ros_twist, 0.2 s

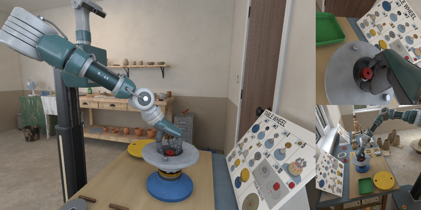R 586 -226 140, -1 -1 -100, 86 50 -2, 24, tips 15 20 125, 15 73 125, 7 43 74, -10 40 66, -21 39 59. Base. Camera 701 -738 400, -29 94 -17, 95 30 1

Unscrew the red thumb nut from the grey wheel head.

twist: {linear: {x: -0.003, y: 0.002, z: 0.000}, angular: {x: -0.03, y: -0.03, z: -0.95}}
gripper: {position: 0.024}
thumb: {thumb_x: 0.000, thumb_y: 0.000, thumb_z: 0.000}
index: {index_x: 0.000, index_y: 0.000, index_z: 0.000}
middle: {middle_x: 0.000, middle_y: 0.000, middle_z: 0.000}
ring: {ring_x: 0.000, ring_y: 0.000, ring_z: 0.000}
little: {little_x: 0.000, little_y: 0.000, little_z: 0.000}
cmd_vel: {linear: {x: 0.000, y: 0.000}, angular: {z: 0.00}}
